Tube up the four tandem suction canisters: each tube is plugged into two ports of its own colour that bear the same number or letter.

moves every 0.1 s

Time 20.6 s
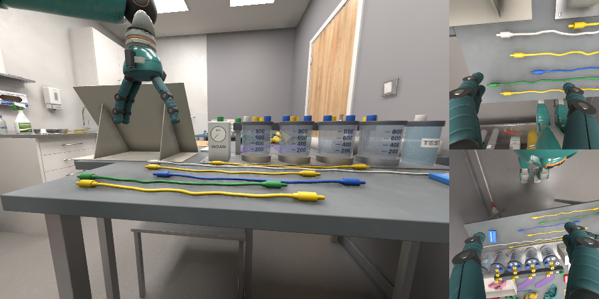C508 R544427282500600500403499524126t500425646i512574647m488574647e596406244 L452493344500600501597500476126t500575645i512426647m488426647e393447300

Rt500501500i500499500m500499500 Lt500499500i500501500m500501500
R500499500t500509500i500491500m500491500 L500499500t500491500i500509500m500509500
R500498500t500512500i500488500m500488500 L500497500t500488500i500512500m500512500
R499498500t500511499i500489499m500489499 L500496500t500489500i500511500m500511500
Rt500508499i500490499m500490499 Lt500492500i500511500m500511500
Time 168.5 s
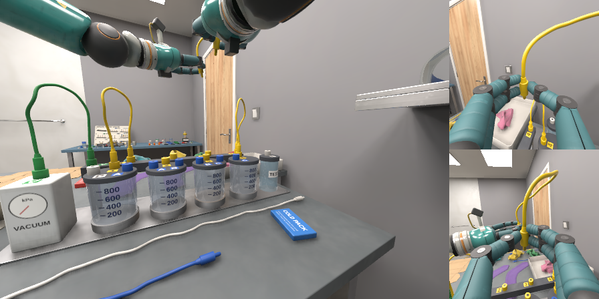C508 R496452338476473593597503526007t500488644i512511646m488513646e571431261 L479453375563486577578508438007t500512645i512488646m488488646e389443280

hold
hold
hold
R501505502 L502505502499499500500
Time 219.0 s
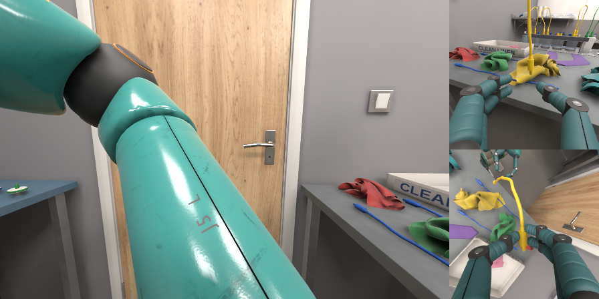C508 R612456300463591520436459565007t500485644i512508646m488511645e616432222 L566540269595515527527500404039t500529646i512473646m488472647e467489297

hold
hold
hold
hold
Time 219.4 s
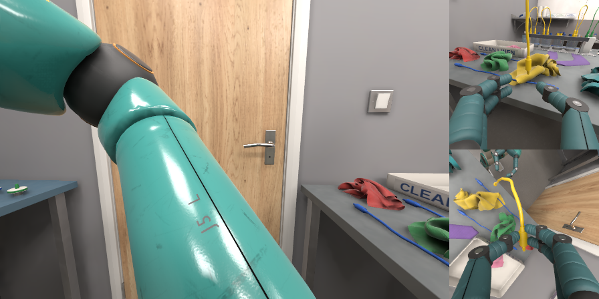C508 R612456300463591520436459565007t500485644i512508646m488511645e616432222 L566540269595515527527500404039t500529646i512473646m488472647e467489297

hold
hold
hold
hold
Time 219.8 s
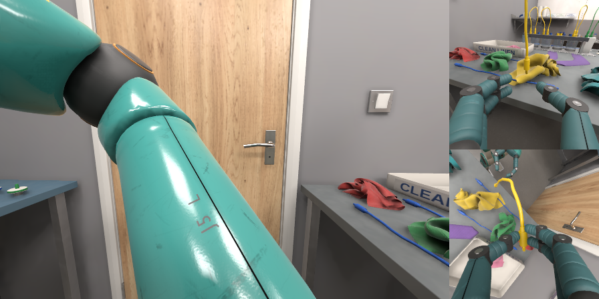C508 R612456300463591520436459565007t500485644i512508646m488511645e616432222 L566540269595515527527500404039t500529646i512473646m488472647e467489297

hold
hold
hold
hold
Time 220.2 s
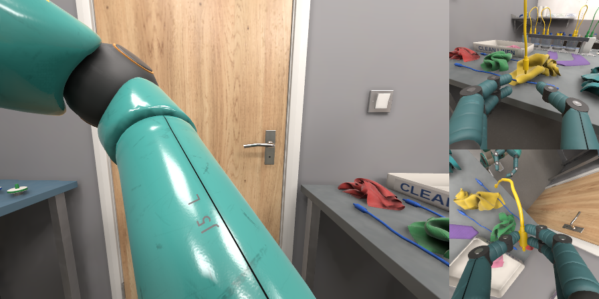C508 R612456300463591520436459565007t500485644i512508646m488511645e616432222 L566540269595515527527500404039t500529646i512473646m488472647e467489297

hold
hold
hold
hold
hold
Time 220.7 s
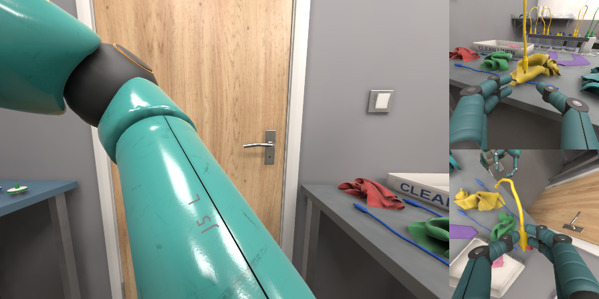C508 R612456300463591520436459565007t500485644i512508646m488511645e616432222 L566540269595515527527500404039t500529646i512473646m488472647e467489297

L504499501499500500500
L508497503499500501500
L515493505498500502500
L521491506
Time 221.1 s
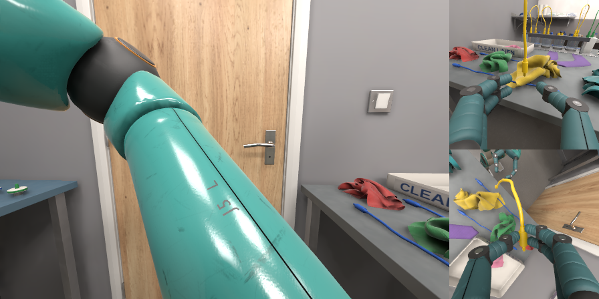C508 R612455300463591520436459565007t500485644i512508646m488511645e616432222 L569538270595517527527499404039t500529646i512473646m488472647e469487297

L524492507498500501500
L524495507498500501500t500499500
L521498507499500501500t500494498i500504499m500504499
L517501505t500496500i500503500m500503500
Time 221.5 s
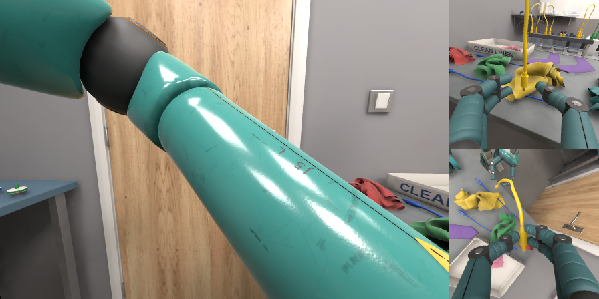C508 R612456300463591520436459565007t500485644i512508646m488511645e616432222 L579536273595519526527497404036t500527645i512473646m488473646e474484295

L513502503t500497500i500502500m500502500
L510502503t500488497i500509498m500510498
Lt500497500i500502500m500502500
Lt500488496i500509498m500509498
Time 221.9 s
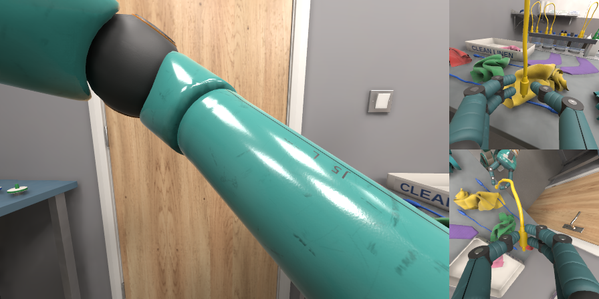C508 R612456300463591520436459565007t500485644i512508646m488511645e616432222 L584537274595519526527497404021t500518644i512480645m488480645e477485294

Lt500506502i500498501m500498501
hold
L501500500t500504502i500500501m500500501
L502501502t500494499i500503500m500503500
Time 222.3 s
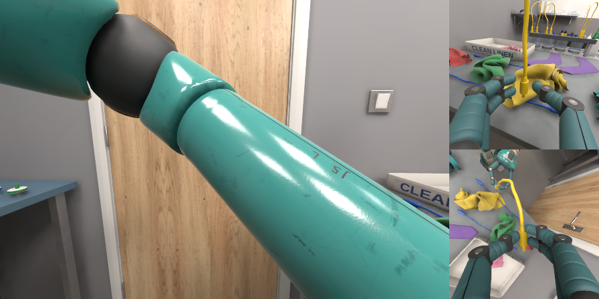C508 R612455300463591520436459565007t500485644i512508646m488511645e616432222 L584537274595519526527497404025t500522645i512479646m488479646e477485294

L503501503t500498500i500502500m500502500
L502501502t500493498i500505499m500505499
Lt500502501i500500501m500500501
hold
